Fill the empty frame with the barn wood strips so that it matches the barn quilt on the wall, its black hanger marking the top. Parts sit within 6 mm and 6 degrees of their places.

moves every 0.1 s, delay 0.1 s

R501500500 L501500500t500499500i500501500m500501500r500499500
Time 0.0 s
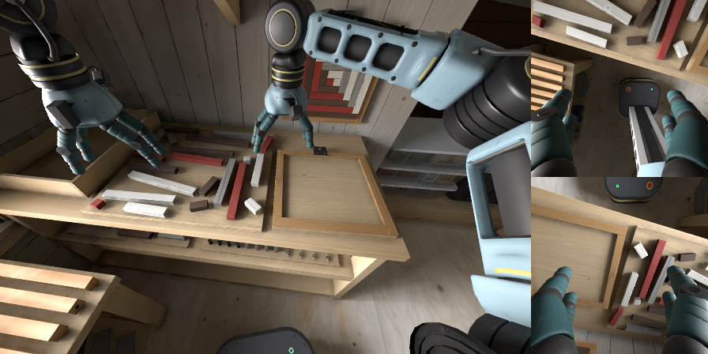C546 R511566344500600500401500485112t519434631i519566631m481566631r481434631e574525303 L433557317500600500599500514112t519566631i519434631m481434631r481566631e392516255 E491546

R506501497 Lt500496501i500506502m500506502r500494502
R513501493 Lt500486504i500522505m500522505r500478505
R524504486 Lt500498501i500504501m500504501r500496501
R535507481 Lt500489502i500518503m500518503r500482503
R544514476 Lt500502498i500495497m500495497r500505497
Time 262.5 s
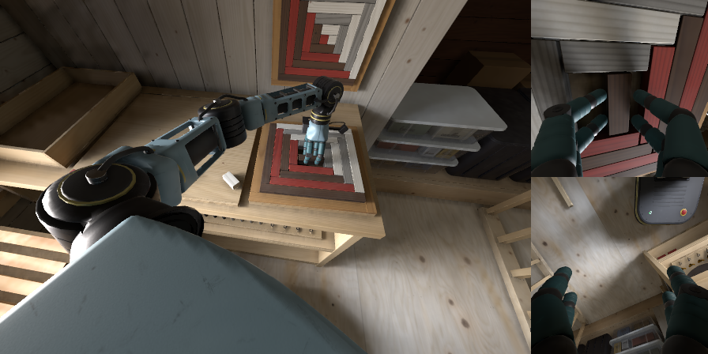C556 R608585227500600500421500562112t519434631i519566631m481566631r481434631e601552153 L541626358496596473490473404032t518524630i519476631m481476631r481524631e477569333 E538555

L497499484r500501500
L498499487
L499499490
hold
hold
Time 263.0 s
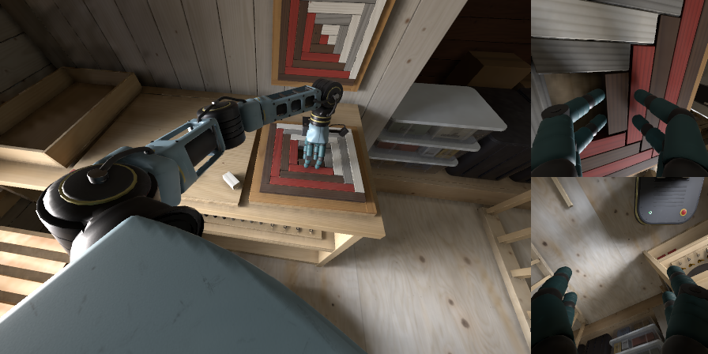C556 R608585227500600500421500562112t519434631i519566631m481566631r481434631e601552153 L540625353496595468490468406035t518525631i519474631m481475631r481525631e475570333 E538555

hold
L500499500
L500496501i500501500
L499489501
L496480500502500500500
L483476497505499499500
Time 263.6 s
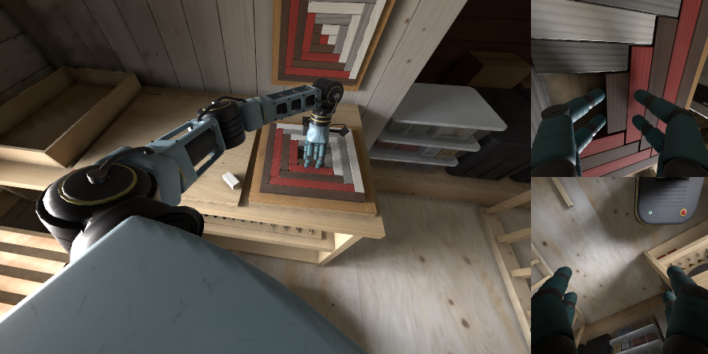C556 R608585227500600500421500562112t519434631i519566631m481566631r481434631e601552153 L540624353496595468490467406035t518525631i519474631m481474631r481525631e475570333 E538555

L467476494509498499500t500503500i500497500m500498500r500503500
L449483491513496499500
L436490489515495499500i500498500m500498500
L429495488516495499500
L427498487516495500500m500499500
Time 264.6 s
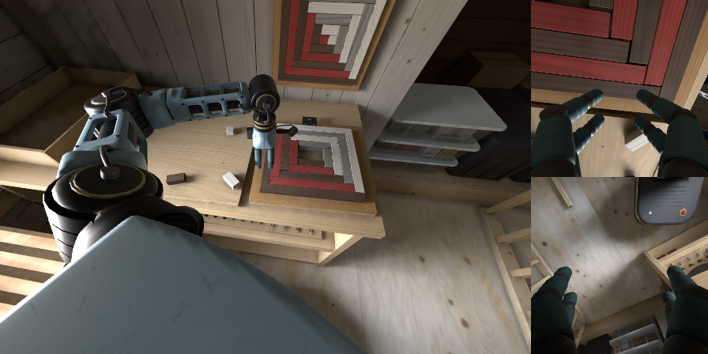C556 R608585227500600500421500562112t519434631i519566631m481566631r481434631e601552153 L494616348501600500501500400040t518528631i519472631m481472631r481528631e417558326 E538555

L427499489499495501500
L427499489499494501500
L427500489499494501500
L427500490499494501500
L427500490500495501500e477462444
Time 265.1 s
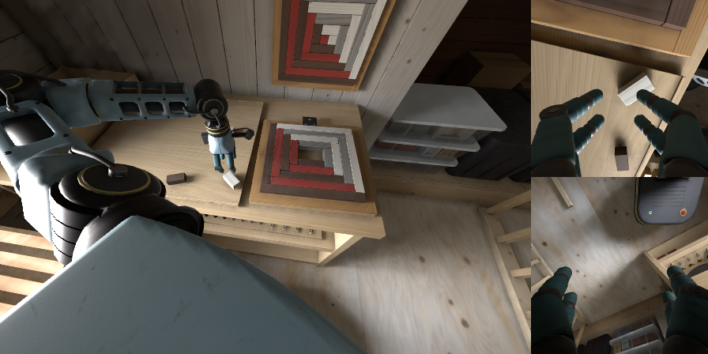C555 R608585227500600500421500562112t519434631i519566631m481566631r481434631e602552153 L467616344500600500508500400040t518528631i519472631m481472631r481528631e400543310 E538555

L427500490500494500500
L429501489500494500500
L436502490500495501500
L445502491500496501500
L458501493500497501500
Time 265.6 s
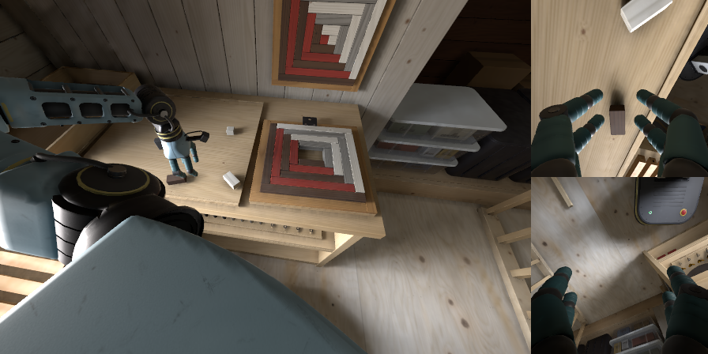C555 R609585227500600500421500562112t519434631i519566631m481566631r481434631e602552153 L435617341501600500517500401040t518528631i519472631m481472631r481528631e393527284 E538555

L470500495
L483500496
L492500498
hold
hold
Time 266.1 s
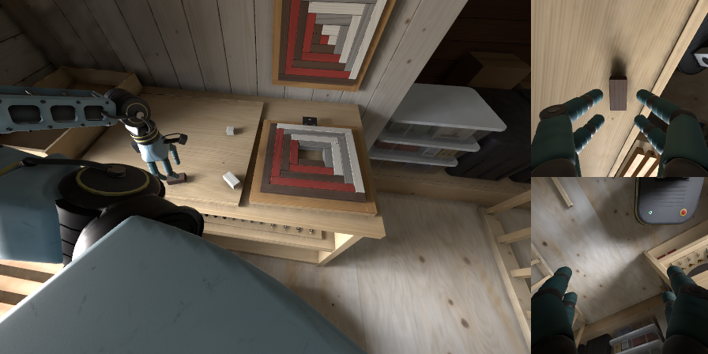C555 R609585227500600500421500562112t519434631i519566631m481566631r481434631e602552153 L425617339500600500519500402040t518528631i519472631m481472631r481528631e393525280 E538555

hold
L500508499
L500517499500499500500
L500523499
L500523499e499510513
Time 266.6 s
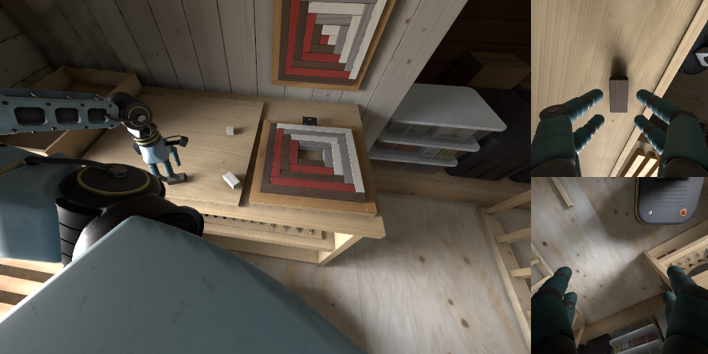C555 R609585227500600500421500562112t519434631i519566631m481566631r481434631e602552153 L425622339500600500519500402040t518528631i519472631m481472631r481528631e393526282 E538555

L500520499
L500517498t500494500i500505500m500505500r500495500
L500512498
Lt500494500i500505500m500505500
L500502499t500494500i500505500m500505500r500496500
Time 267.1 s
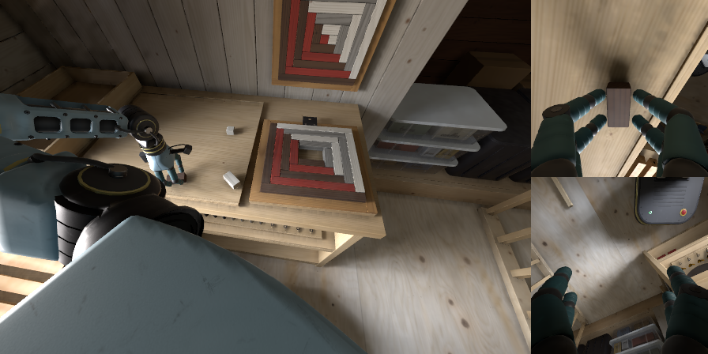C555 R609585227500600500421500562112t519434631i519566631m481566631r481434631e602552153 L425628339500600500520500402030t518522631i519477631m481476631r481524631e393528285 E538555

Lt500494500i500505500m500505500r500496500
Lt500499500i500501500m500505500r500496500
L500500499t500498499i500503499m500502500r500499500
Lt500493497i500511497m500509497r500492498
Lt500487496i500518494m500516494r500485495
Lt500485495i500521492m500520492r500480493
L500498499i500521492r500481493
L500491499
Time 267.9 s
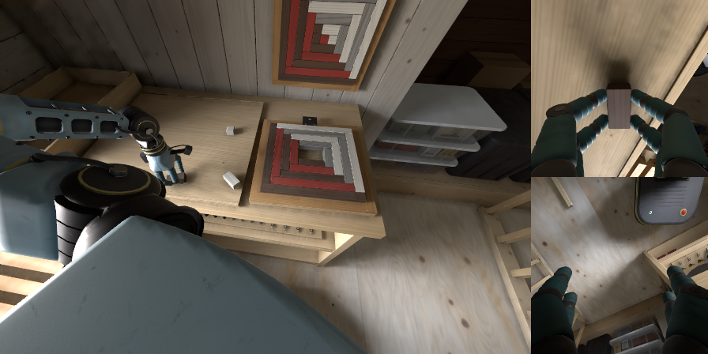C555 R609585227500600500421500562112t519434631i519566631m481566631r481434631e602552153 L425628339500600500520500402024t518519631i519479631m481480631r481520631e393528286 E538555

L501481499
L509471500500499500500
L519465503500497500500
L536469507500491500500
L550478511500486500500
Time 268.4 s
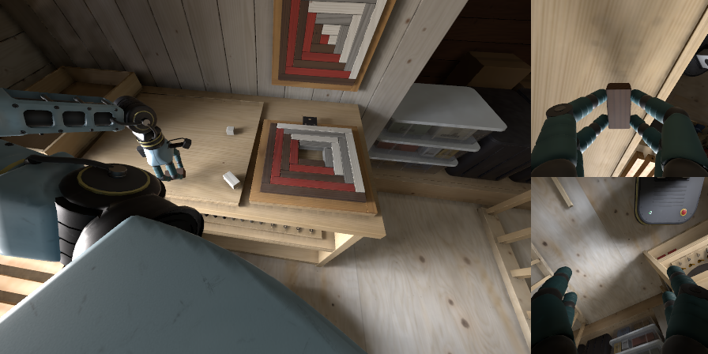C555 R609585227500600500421500562112t519434631i519566631m481566631r481434631e602552153 L427620340500600500521500402024t518519631i519479631m481480631r481520631e393526283 E538555

L561488513500481500500
L566495514500479500500e509528552
L568498514500478499500e513536555
L568499514501478499500
L567499514501478499500
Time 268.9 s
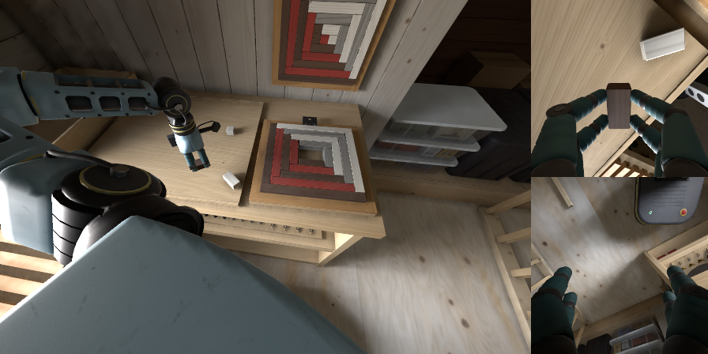C555 R608585227500600500421500562112t519434631i519566631m481566631r481434631e602552153 L453615346499600499547500412024t518519631i519479631m481480631r481520631e397537303 E538555

L567500513501478499500
L568500513501478499500
L568500514501478500500
L568499514501478500500
L567499514501479500500
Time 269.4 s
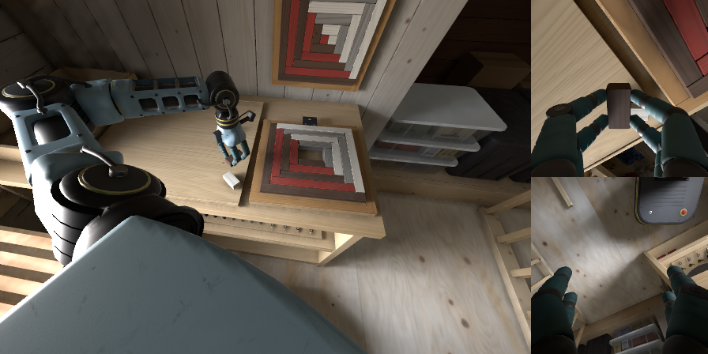C555 R608585227500600500421500562112t519434631i519566631m481566631r481434631e602552153 L478615351500600500570500428024t518519631i519479631m481480631r481520631e409552320 E538555

L567499513501479499500
L567500513501479499500e564525527
L567501514501478500500
L567502514501478500500
L567505514501478500500
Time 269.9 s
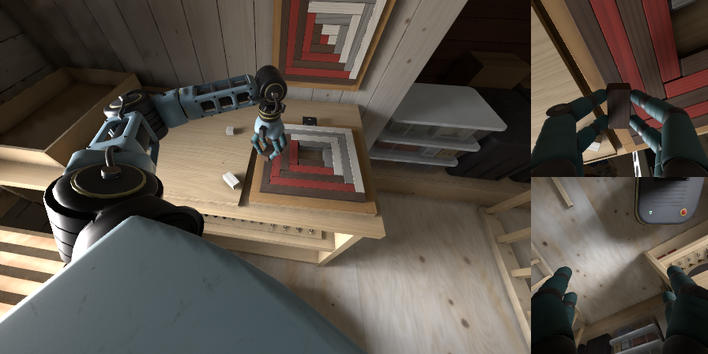C556 R608585227500600500421500562112t519434631i519566631m481566631r481434631e601552153 L506615357500600499588500453024t518519631i519479631m481480631r481520631e434566333 E538555

L565506513502479500500
L559507512502481500500
L550506510502484499500
L538504508502488499500
L527502506502492499500
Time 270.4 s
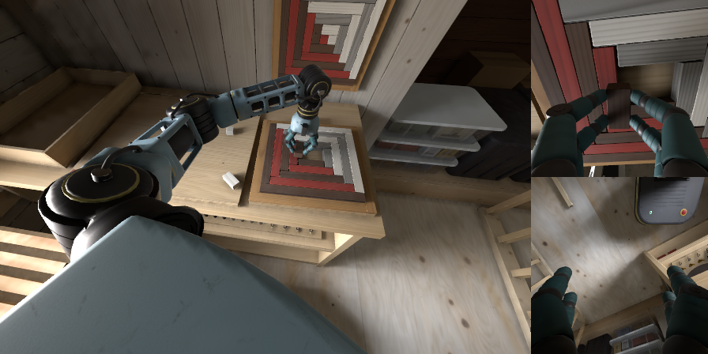C556 R608585227500600500421500562112t519434631i519566631m481566631r481434631e601552153 L532617363499600499598501480024t518519631i519479631m481480631r481520631e461570336 E538555

L515501504
L506500502501498499500
hold
hold
hold
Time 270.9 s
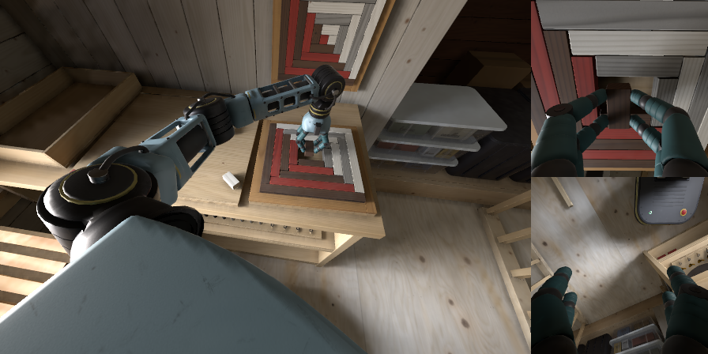C556 R608585227500600500421500562112t519434631i519566631m481566631r481434631e601552153 L539618365500600500599500488024t518519631i519479631m481480631r481520631e468569335 E538555

L500499499
L500502499
L500507500
L500512500501501500500
L500514500
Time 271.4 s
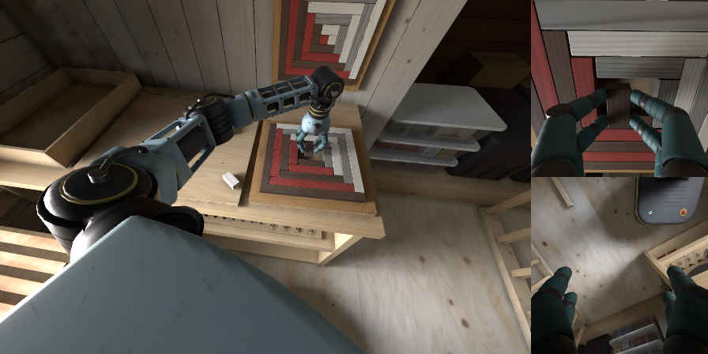C556 R608585227500600500421500562112t519434631i519566631m481566631r481434631e601552153 L539619365500600500599500488024t518519631i519479631m481480631r481520631e468569335 E538555

L500514499
L500514498
L500513498500500500500
L500511498
L500508499
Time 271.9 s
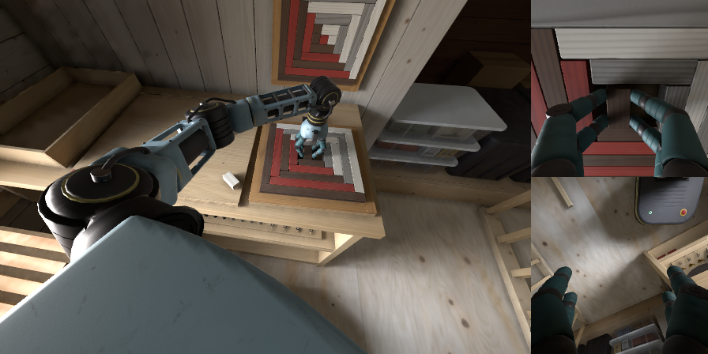C556 R608585227500600500421500562112t519434631i519566631m481566631r481434631e601552153 L539626365500600500599500487024t518519631i519479631m481480631r481520631e468572334 E538555

hold
hold
hold
L501500498t500490497i500516495m500515495r500486495
L502499498500500502500t500497499i500506498m500505498r500495498
L503498498501500508500t500501500i500499500m500499500r500501500
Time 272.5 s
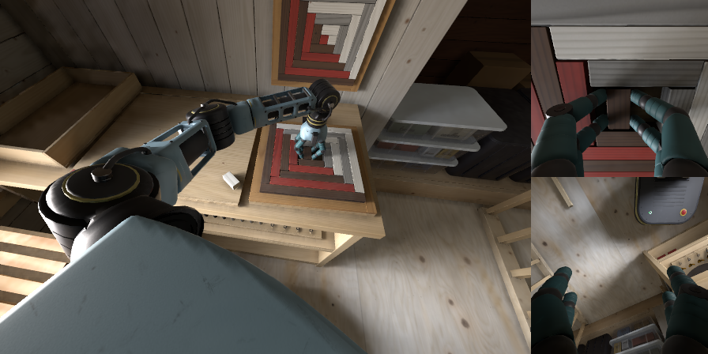C555 R608585227500600500421500562112t519434631i519566631m481566631r481434631e601552153 L539627365500600500599500487025t518519631i519479631m481479631r481520631e469572334 E538555

L504497498502500516500t500503500i500497500m500497500r500503500
L502496498503500522500t500505500i500496500m500496500r500505500
L501495498503500524500
L495494499503500520500t500503500r500502500
L490495500502500514500
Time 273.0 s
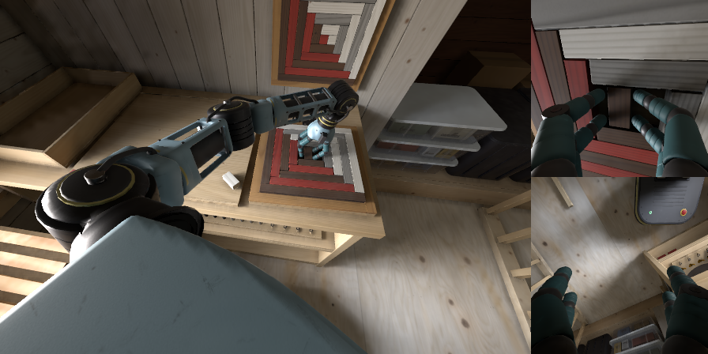C556 R608585227500600500421500562112t519434631i519566631m481566631r481434631e601552153 L539626365474596503596526488035t518525631i519474631m481475631r481525631e484568330 E538555

L485497500
L484499500501500503500
L487499500i500501500
L491499499
hold
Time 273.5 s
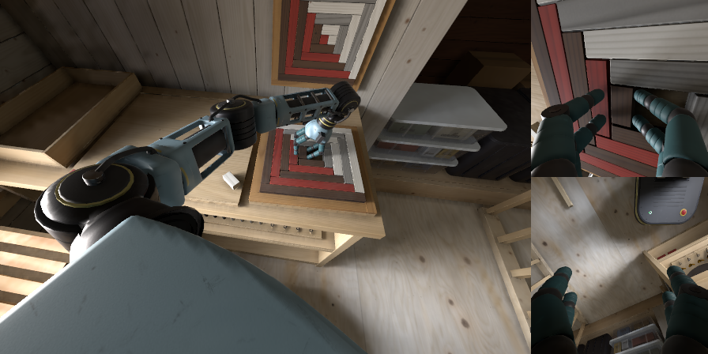C556 R608585227500600500421500562112t519434631i519566631m481566631r481434631e601552153 L534625366468595504594532488035t518525631i519474631m481474631r481525631e483568331 E538555

hold
hold
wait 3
L498500498
hold
hold
